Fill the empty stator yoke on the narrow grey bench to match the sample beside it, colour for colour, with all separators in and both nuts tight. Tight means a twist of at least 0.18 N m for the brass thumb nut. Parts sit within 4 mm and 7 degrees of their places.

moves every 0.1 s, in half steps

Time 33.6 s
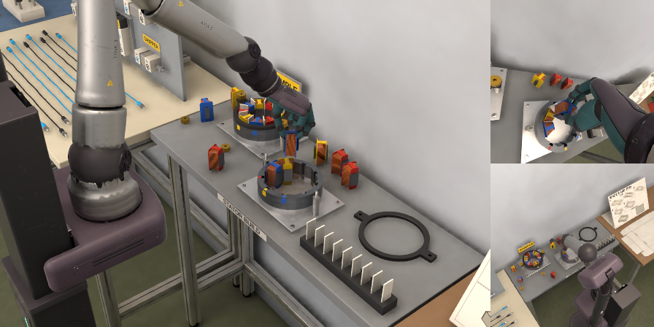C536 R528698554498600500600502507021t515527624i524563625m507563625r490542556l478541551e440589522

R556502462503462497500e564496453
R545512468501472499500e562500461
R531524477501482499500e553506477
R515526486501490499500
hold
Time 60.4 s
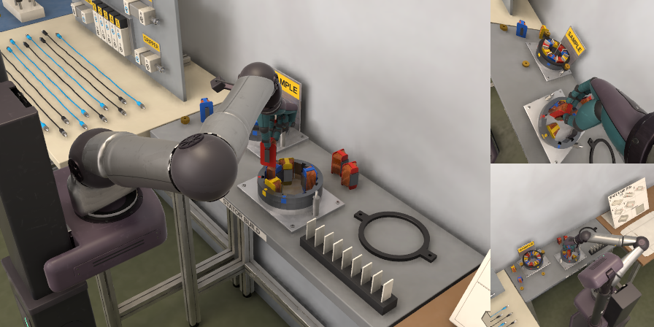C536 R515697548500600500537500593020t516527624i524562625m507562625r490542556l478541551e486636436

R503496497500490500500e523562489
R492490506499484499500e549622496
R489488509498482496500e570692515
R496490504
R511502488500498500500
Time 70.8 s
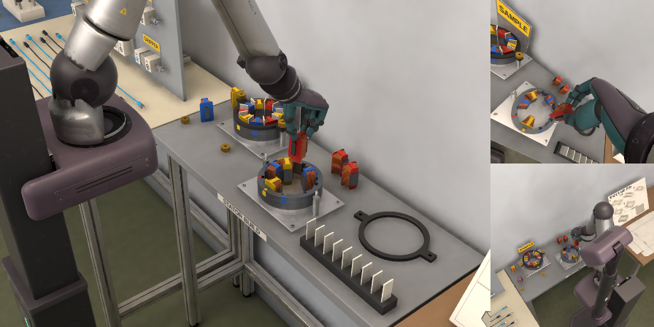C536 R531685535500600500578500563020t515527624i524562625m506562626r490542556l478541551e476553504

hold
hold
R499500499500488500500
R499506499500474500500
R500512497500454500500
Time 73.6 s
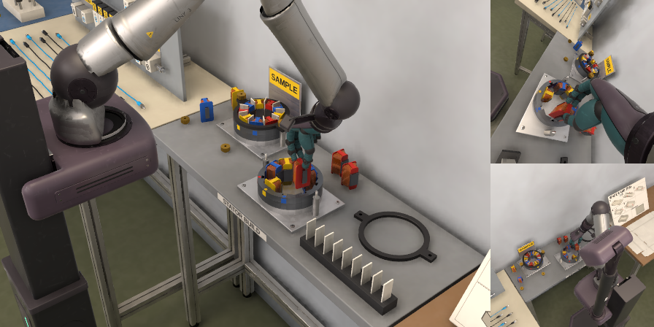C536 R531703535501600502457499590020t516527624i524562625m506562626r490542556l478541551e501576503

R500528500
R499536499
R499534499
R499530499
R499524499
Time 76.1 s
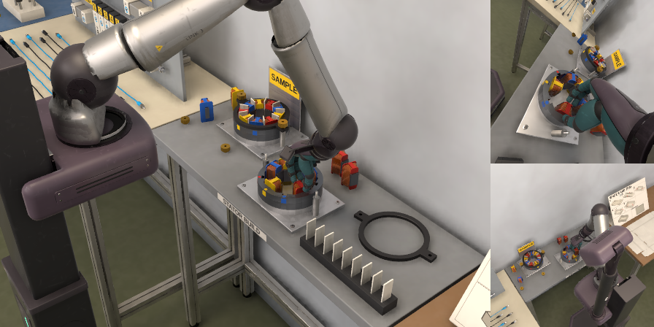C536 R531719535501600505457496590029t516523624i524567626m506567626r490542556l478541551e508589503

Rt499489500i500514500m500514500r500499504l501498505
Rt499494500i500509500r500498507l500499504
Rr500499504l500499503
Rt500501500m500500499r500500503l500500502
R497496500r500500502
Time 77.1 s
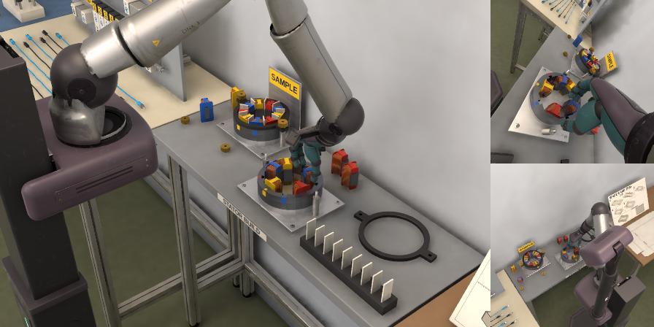C536 R536710538502600504457497590050t515515624i524579626m506579625r490541566l478540559e506584503

R600470563496504502500
R614490570495504503500e522564550
R617500573494504500500e526580545
R604518564496504499500
R582538552497504500500
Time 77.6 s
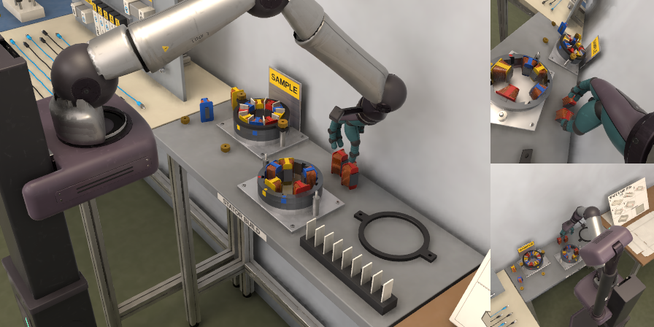C536 R560709552500600500460500592050t515515624i524579626m506579625r490541566l478540559e510596513

R551550533
R525550514
R507532504
R499516499500500497500
R499502499
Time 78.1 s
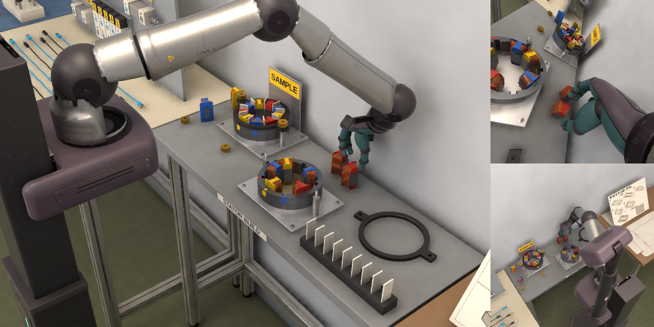C536 R565717555500600500460500592050t515515624i524579626m506579625r490541566l478540559e513609516

hold
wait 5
Rt500503500i500498500
Rt500509499i499495499m500497500r500500498l501500499
Rt500503500i500498500m500499501r499500500l501499501
Rt500510499i500495500m500495500r500500498l500500499
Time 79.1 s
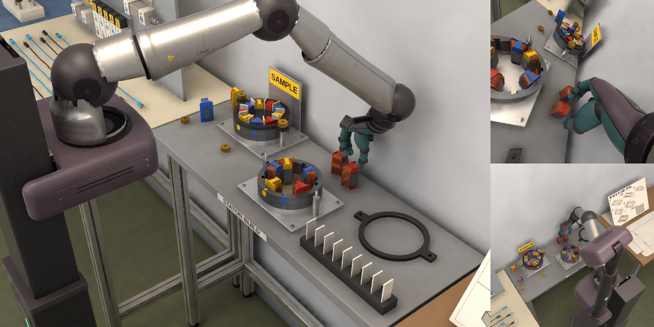C536 R565717555500600500460500592041t515520624i523575625m506577625r490541565l479539559e513609516

R497504500t500498500i501500500m500498500r500500501l500500501
R496516499
R494526500500502500500i500502500
R493530499
R494524500
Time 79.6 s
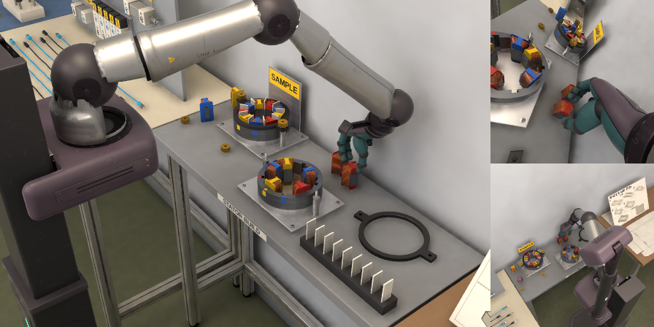C536 R564720555500600500461500592042t515519624i524575625m506575625r490540566l479539560e513611517

R496514499
hold
hold
Rt500505501i500495500m500496501
hold
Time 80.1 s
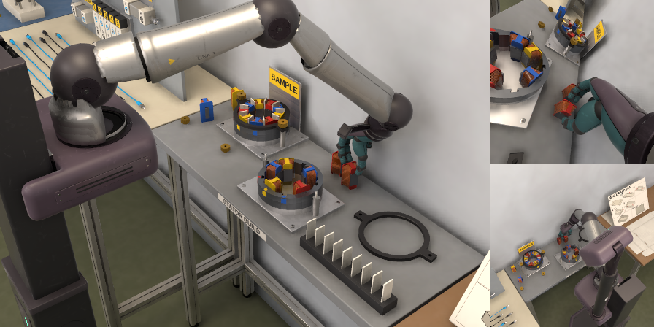C536 R564722555500600501461500592041t515519624i524575625m506574625r490541566l479539560e513612516

Rt500505500i500495500m500496500
Rt500505500i500495500m500495500
Rt500505500i500495500m500495500
Rt500504500i500495500m500495500
Rt500505500i500495500m500499500
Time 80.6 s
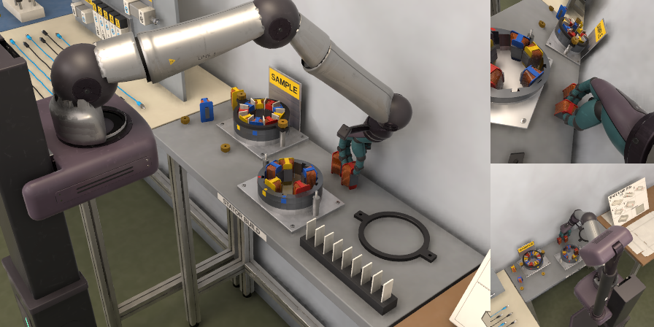C536 R564723555500600500461500592025t515527625i524566625m506567626r490541566l479539560e513613517

Rt500501500i500495500
Rt500504499i499498499m500497499
Rt501511497i499495498m500493498r500500498l500500498
Rt502519494i498492497m500491497r500500497
Rt502520493i499490497m500491496l501500497
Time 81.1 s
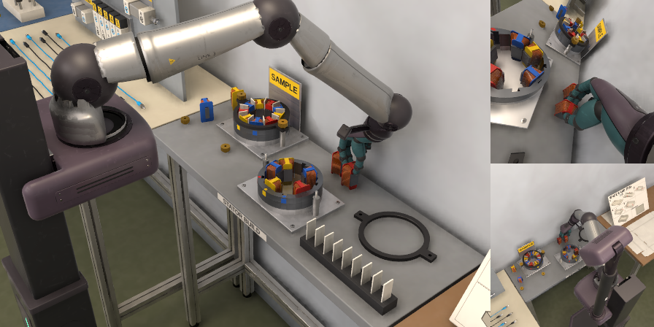C536 R564723555500600500461500592022t515528624i524565625m506565625r490541565l479539559e513613517

R499494499t502520493i499489497m499491496r500500497
R497480500r500500497l501501498
R497458500r500500497l500500498
R497424500t502519494r500500497l500500498e490444493
R496396499500502500500
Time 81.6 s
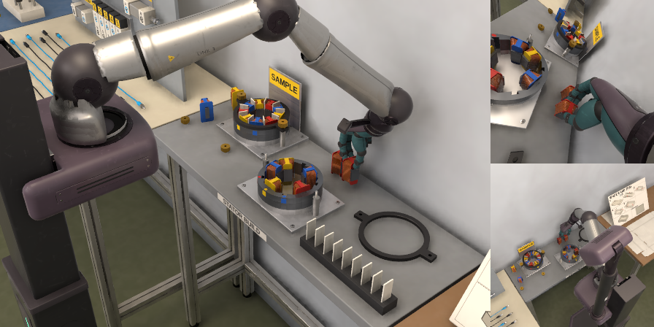C536 R564717555500600500461501592020t515529624i524564625m506565625r490540560l479540555e512608517

R489382498500510500500m500491497r500501497l500501498
R476386500501522501500
R448420501501546501500
R418456502501572501500r499501498l500501498e439378481
R397484501500590500500e435384471
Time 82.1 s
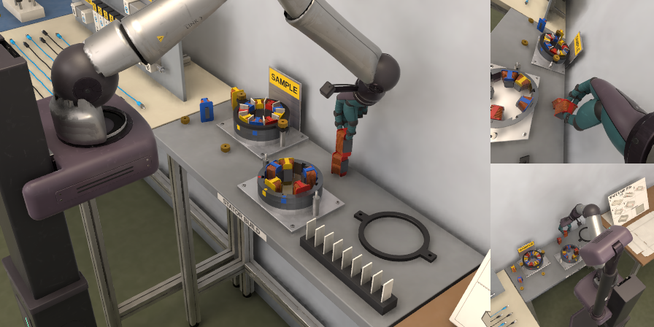C536 R557698556500600501484499599020t515529624i524564625m506565625r490541557l478541552e503584514

R389494497500598500500e438398461
R405498495499582501500e454428461
R429502492499560501500e475458456
R450504496499544501500e493482451
R457504497499536501500e496490459
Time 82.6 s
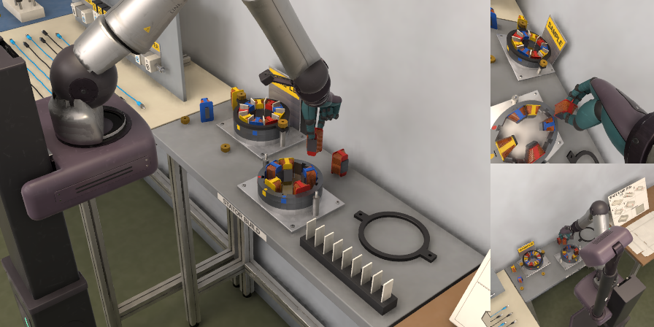C536 R539698556500600501539499592020t515529624i524564625m506565625r490542556l478541551e495569505

R459504498499532501500e490488493
R464516498500526500500e490494532
R473528500500520500500
R486528498
hold
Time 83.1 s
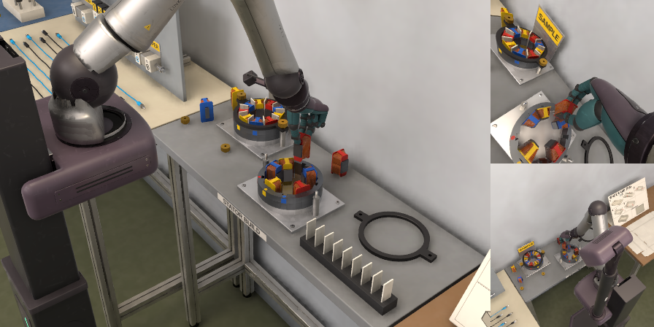C536 R532702556500600500555500583020t515529624i524564625m506565625r490542556l478541551e494569509

R500502497
hold
hold
hold
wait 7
R498506496
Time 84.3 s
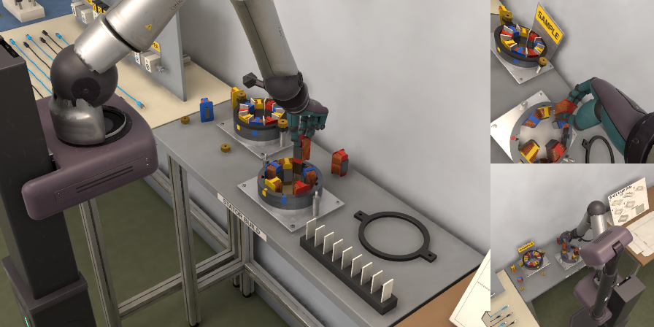C536 R533702555500600500556500583020t515529624i524564625m506565625r490542556l478541551e494569510

R500516494501502499500
R500528494
R497534497
R499536499
R499532499
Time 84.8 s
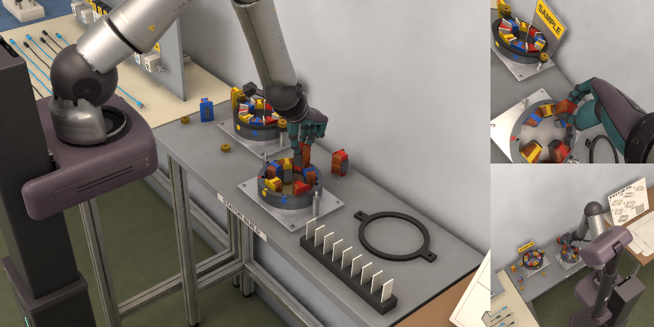C536 R533708555500600501556499583020t515529624i524564625m506565625r490542556l478541551e496574514

R499528499499500499500
R499522499
hold
R499506499
hold
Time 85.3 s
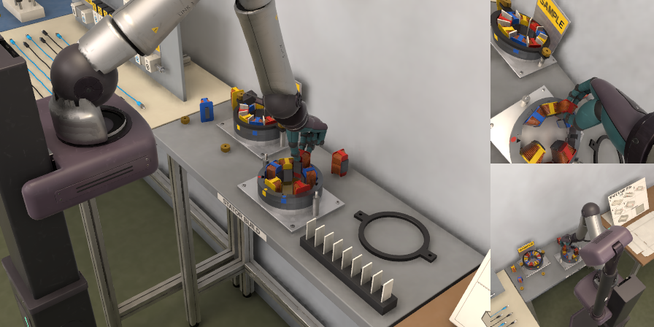C536 R533713555501600500557500583020t515529624i524564625m506565625r490542556l478541551e498577517

hold
hold
R499510499
R499524499
R499534499
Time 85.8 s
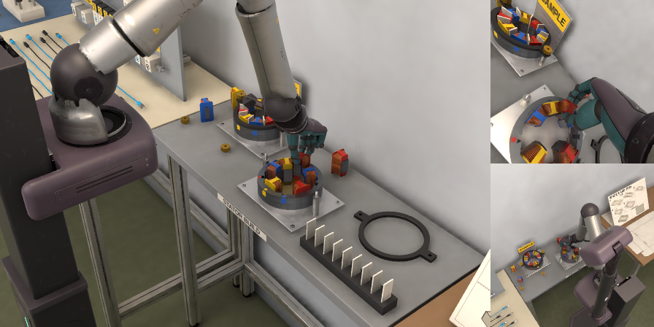C536 R533716555501600500556500583020t515529624i524564625m506565625r490542556l478541551e499579518

R499536499
R500524497
hold
hold
hold
R497500497t501510498i499494499m500495498r500501500
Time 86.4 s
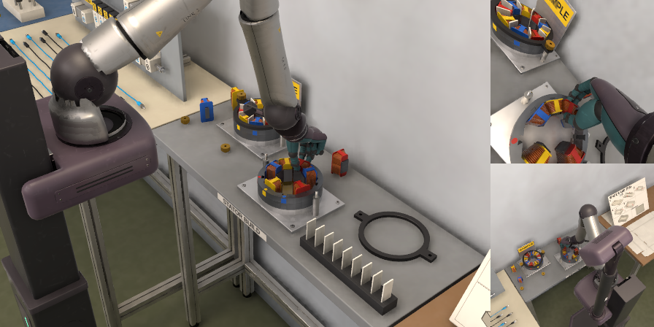C536 R533720555501600500556499583020t515529624i524564625m506565625r490542556l478541551e501583520

Rt500499500i500499500m500499500r500500499
Rt500498500i500502500m500502500r500499500
Rt500497500i500505500m500504500r500499500
Rt500491500i500511500m500511500r500499502l500499501
Rt500488500i500516500m500515500r500499503l501497503
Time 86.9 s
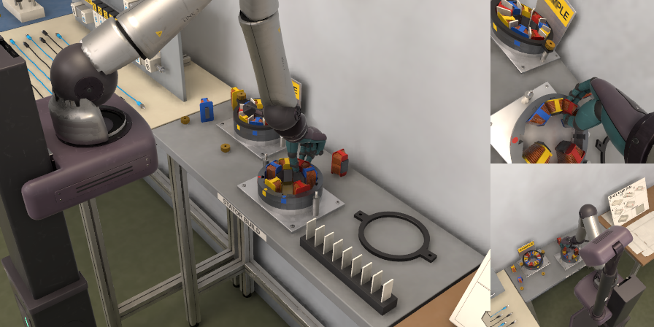C536 R533720555501600500557499582030t515524624i524569625m507570625r490541556l478541551e501583520

Ri499516499m500511500r500499507l501498505
R500500500t500495500i499512499m500507500
Ri499501500l500500502
Ri500496501m500499500r500500502l500500502
R499488499i500494501r500500502
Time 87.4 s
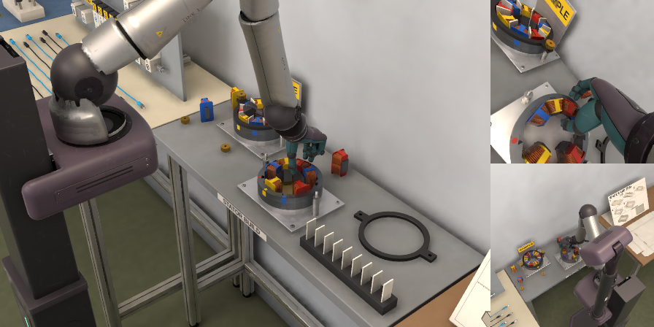C536 R533720555501600500556500583052t515515624i523582625m507581625r490540563l478539556e501583520

R499472499m500497500r500500502
R493448510500496500500r500500502l500500502
R486428530500490500500
R471432562500478500500
R457454596500468500500
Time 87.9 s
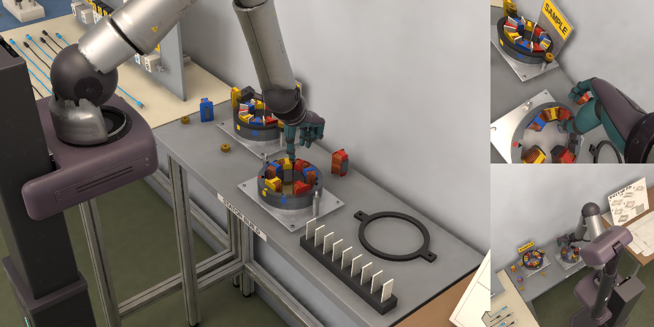C536 R531711558501600500554500584049t515515624i523578626m507579625r490540566l478539559e497575517

R447480622500460500500
R441494635500456500500
R444500625500460500500e523536507
R452498605501466501500e533542490
R462498584501472501500e529540491
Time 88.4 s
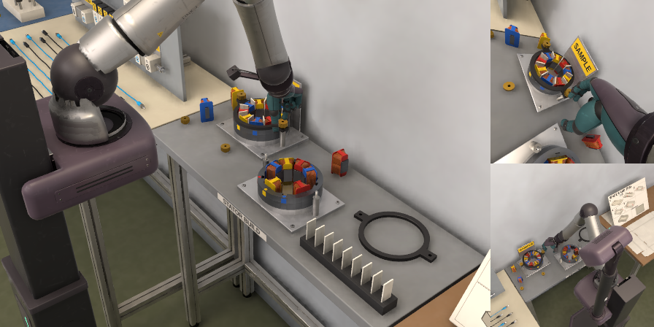C536 R519708586501600499525500597049t515515624i523578626m507579625r490540566l478539559e499579519

R467496575503476500500
R462498590501470499500
R449498610500464500500
R442498628500458500500
R439498634499456501500
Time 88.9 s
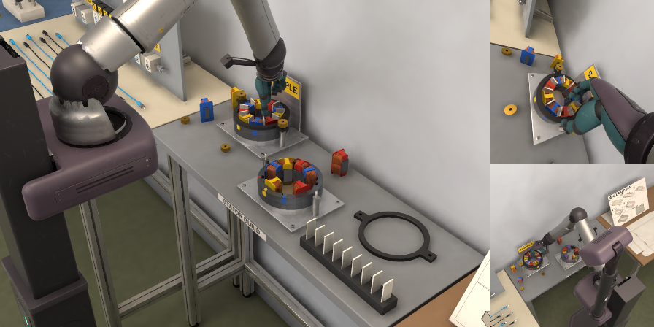C536 R512708605501600500505500600049t515515624i523578626m507579625r490540566l478539559e491582537

R439498634500456500500e428542616
R439498634500454500500e435554603
R439498634500456500500e440564591
R441500632500456500500e445578585
R446514620500460500500e456592573
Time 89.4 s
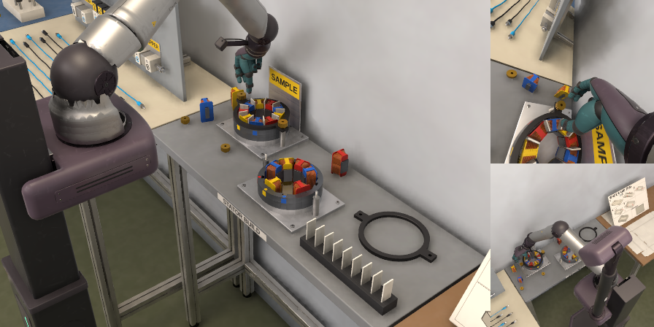C536 R498708637500600500468500595049t515515624i523578626m507579625r490540566l478539559e477594560

R453532603501464499500e466606561
R468546568501476499500e482596541
R484550536
R493536510
hold
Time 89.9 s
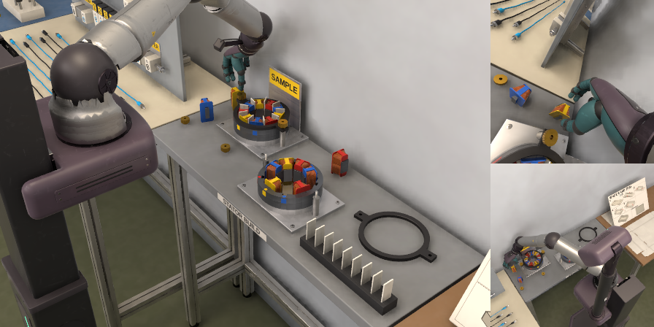C536 R492717652501600499453501588049t515515624i523578626m507579625r490540566l478539559e473611568

hold
hold
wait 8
R501496496
hold
hold
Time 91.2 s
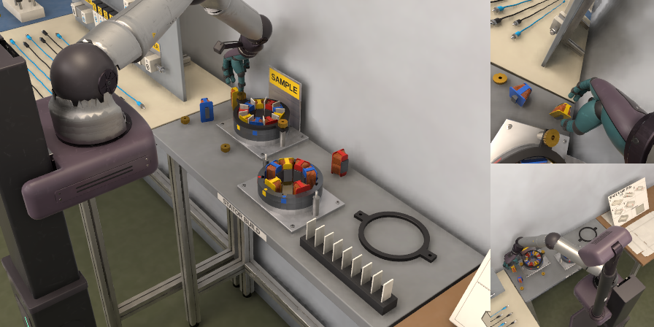C536 R492717652501600500453500588049t515515624i523578626m507579625r490540566l478539559e473611568

R500498497
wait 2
R499508499
R500518500500498500500
R500528500
R500528500
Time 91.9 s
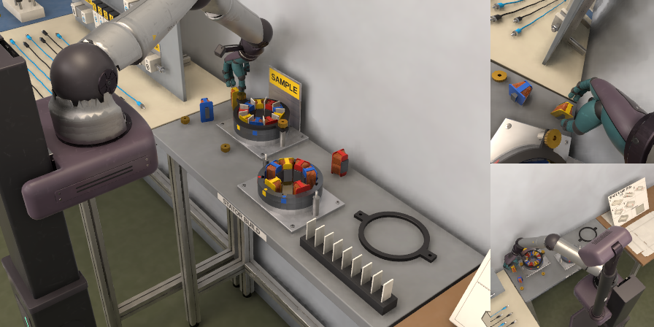C536 R492721652501600500452501588049t515515624i523578626m507579625r490540566l478539559e473614569

R500518500
R499508499
hold
hold
Rt500505500i500494500m500495500
hold
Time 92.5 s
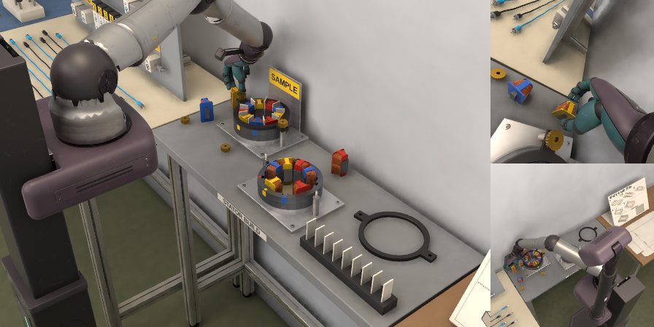C536 R492723653501600500452500588044t515517625i523575626m507576625r490540566l478539559e473617569

Ri500494500m500495500
Rt500504500i500494500m500495500
Rt500504500i500494500m500495500
Rt500504500i500494500m500495500
Rt500505500i500494500m500495500
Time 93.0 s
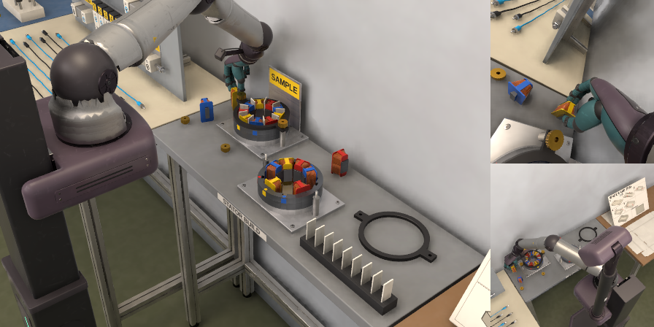C536 R492723653501600500452500588031t515522625i523567626m507569625r490540566l478539559e473617569

Rt500505500i500494500m500495500
Rt500505500i500499500m500495500
Rt500505500m500495500
Rt500501499i500498499m500499499
Rt500508498i500492498m499495498r500500499
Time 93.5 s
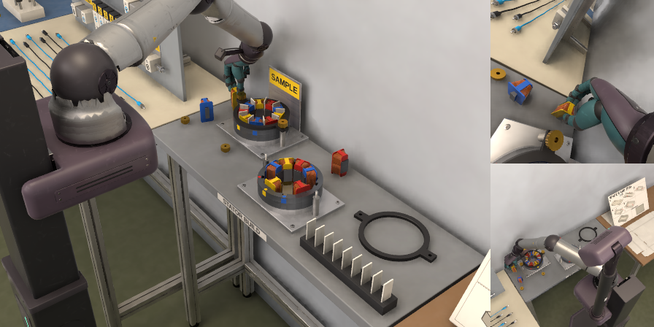C536 R492722653501600500452500588024t515526625i524565626m507565626r490540566l478539559e473617569

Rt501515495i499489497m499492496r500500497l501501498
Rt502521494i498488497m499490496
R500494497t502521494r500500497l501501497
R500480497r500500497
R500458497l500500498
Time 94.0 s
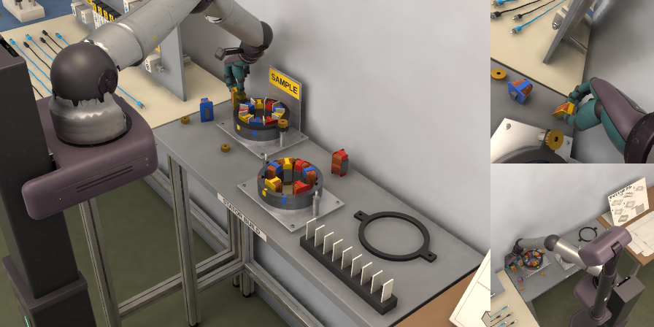C536 R492722653500600500452501588021t515527624i523562626m506563625r490540562l479540556e473617569

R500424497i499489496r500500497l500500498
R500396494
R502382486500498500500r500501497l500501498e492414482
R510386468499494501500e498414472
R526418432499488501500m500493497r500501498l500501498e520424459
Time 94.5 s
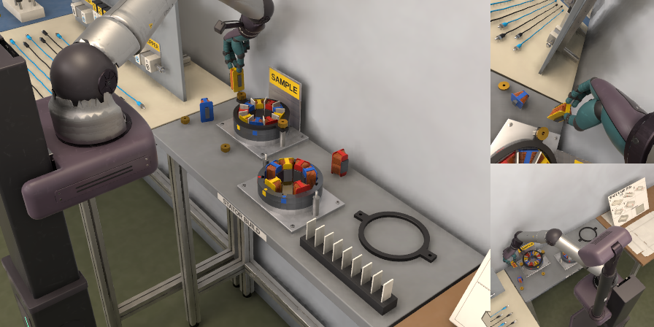C536 R493700650500600500450500587007t515536622i523557624m506559623r490541558l478541553e472600566

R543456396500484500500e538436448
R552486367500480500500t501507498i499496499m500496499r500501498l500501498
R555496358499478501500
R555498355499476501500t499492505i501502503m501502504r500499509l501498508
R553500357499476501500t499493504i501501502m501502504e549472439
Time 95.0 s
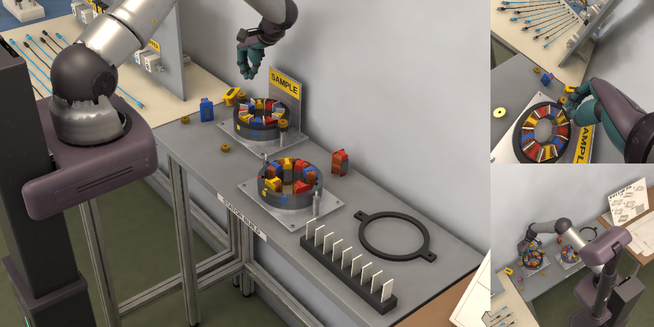C536 R503697626501600500439500579000t516543621i523554624m506554623r490541558l478541553e480588554

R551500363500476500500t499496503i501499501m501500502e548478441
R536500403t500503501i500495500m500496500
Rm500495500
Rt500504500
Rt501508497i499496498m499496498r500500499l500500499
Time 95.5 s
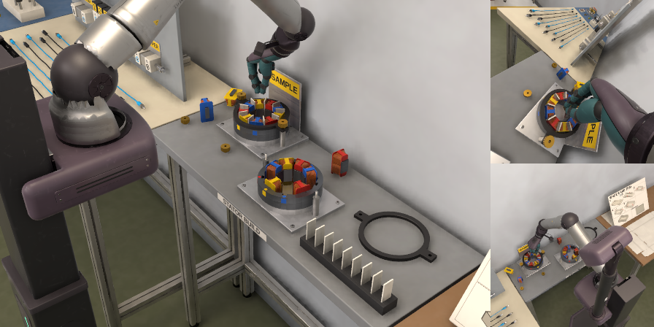C536 R510697608501600500431500573000t515541625i524551626m507551625r490540566l479539560e486584545

R499498499500500500500t501513495i498493497m499495497r500500498l500500498
R493498502501508499500t501504498i500502500m500503499
R482500508503518494500t500480502i502522503m501524503r499500500l500499500
R460504523504536487500t501464502i502538501m501535502r500500502l500500501
R441506539505554480500t500459500i500537499m500535500l500500502
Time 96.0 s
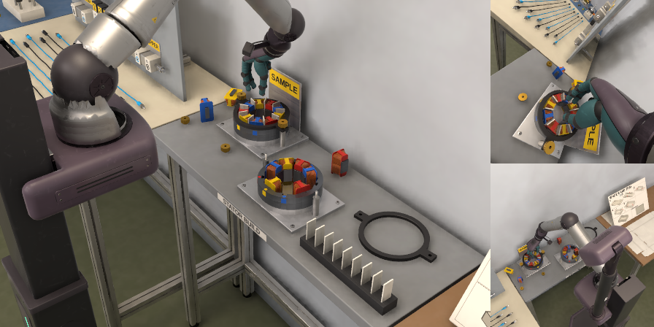C536 R506698611505600501442502581044t516519626i526578628m507578627r490540565l479539559e484581546

R442506537505556480500i498524497m499523498
R455504526505546486500
R468502517505534488500
R474502514505528491500i500501500m500501500
R474502514505526491500e516496482
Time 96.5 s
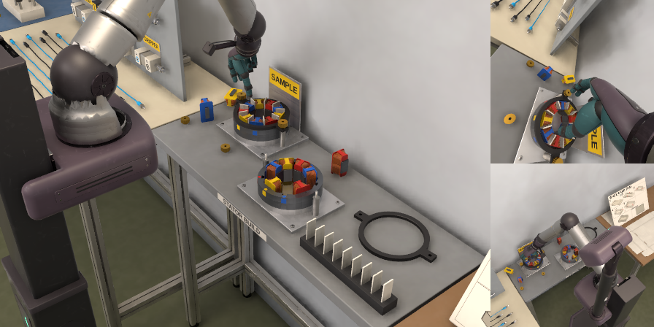C536 R498699616515599501468504595079t515500624i523594625m506594625r490540566l479539560e478575546

R472504513505526491500
R472506513505524491500
R469508510504524490500e615564423
R471502514505528491500e626592417
R473494518509530490500e600596439
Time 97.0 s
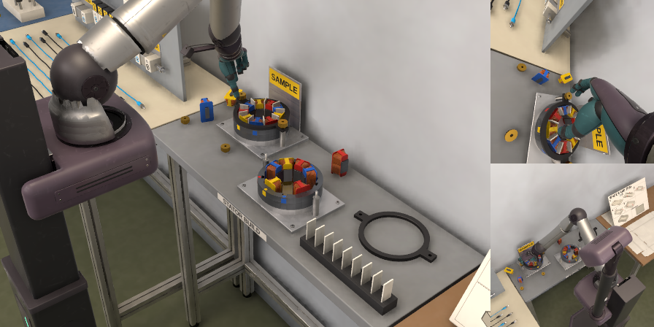C536 R492701620522598500489503599080t515500624i524594625m506594625r490540566l479539560e494583534

R473492524511532488500e561580474
R469496526511532488500
R467500524511532488500
R464506537512536487500
R460510556516542485500
